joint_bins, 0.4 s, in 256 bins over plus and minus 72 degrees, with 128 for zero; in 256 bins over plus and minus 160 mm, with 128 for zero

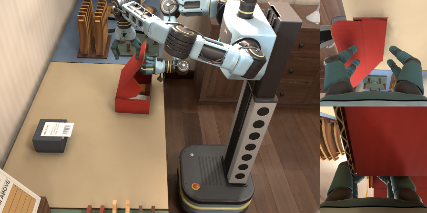R joints 85 19 -137 118 -16 -109 40, 489 -96 939, 100 -4 -2, 4 100 -1, 0, tips 18 -13 129, 19 0 129, -19 0 128, -19 -12 130. L joints 109 10 -100 62 112 -96 -132, 530 35 1080, -7 1 -100, 100 -5 -7, 68, tips 19 42 131, 19 -42 131, -19 -42 131, -19 42 131. Torso joints 702. Base. Camera 444 1194 1803, -5 -75 -66, -100 1 5

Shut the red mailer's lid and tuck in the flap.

128 128 128 128 128 128 128 0 128 128 128 128 128 128 128 128 128 128 128 128 124 128 124 129 135 127 128 170 128 131 128 128 126 128 128 126 128 128 130 128 128 128 128 128
